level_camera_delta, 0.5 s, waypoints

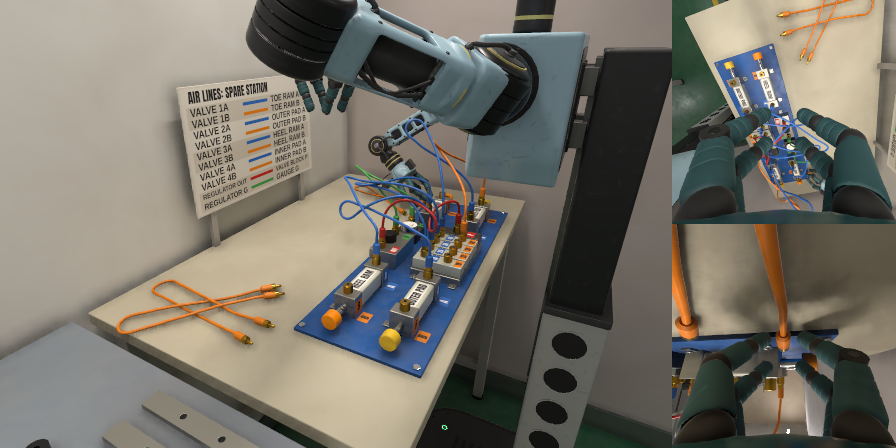R 272 464 1251, 59 68 -43, 60 0 80, 27, tips 18 -21 131, 19 22 131, -19 21 131, -19 -21 131. L -20 99 753, 0 100 0, -69 0 73, 26, tips 18 21 131, 19 -21 131, -19 -21 131, -19 21 131. Base. Camera 495, -1 40 92, 100 2 0

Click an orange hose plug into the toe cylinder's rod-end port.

R500500500500499500486t500508500i500492500m500492500r500508500 L500500500499501500500i500499500m500500500r500500500 B500500500
